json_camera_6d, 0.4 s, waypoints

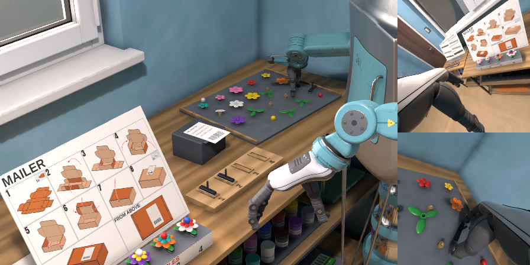R 327 -153 2184, 4 87 49, 22 -48 85, 43, tips 15 7 125, 15 87 126, 6 44 74. L 157 150 1109, 4 87 48, 100 -4 -1, 96, tips 15 12 123, 21 -106 124, 4 -106 125. Base. Camera 971, -4 -87 -49
{"right": {"position": [0.327, -0.153, 2.184], "rotation": [-0.974, -0.079, 0.213, 0.224, -0.484, 0.846], "gripper": 0.043, "thumb": [0.015, 0.007, 0.125], "index": [0.015, 0.087, 0.126], "middle": [0.006, 0.044, 0.074]}, "left": {"position": [0.157, 0.150, 1.109], "rotation": [-0.011, -0.483, 0.875, 0.999, -0.039, -0.009], "gripper": 0.096, "thumb": [0.015, 0.012, 0.123], "index": [0.021, -0.106, 0.124], "middle": [0.004, -0.106, 0.125]}, "base": [0.000, 0.000, 0.000]}

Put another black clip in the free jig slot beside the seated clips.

{"right": {"position": [0.327, -0.153, 2.184], "rotation": [-0.974, -0.079, 0.213, 0.224, -0.484, 0.846], "gripper": 0.036, "thumb": [0.015, 0.011, 0.125], "index": [0.015, 0.081, 0.126], "middle": [0.006, 0.044, 0.074]}, "left": {"position": [0.157, 0.150, 1.108], "rotation": [-0.011, -0.483, 0.875, 0.999, -0.039, -0.009], "gripper": 0.096, "thumb": [0.015, 0.012, 0.123], "index": [0.021, -0.106, 0.124], "middle": [0.004, -0.106, 0.125]}, "base": [0.000, 0.000, 0.000]}
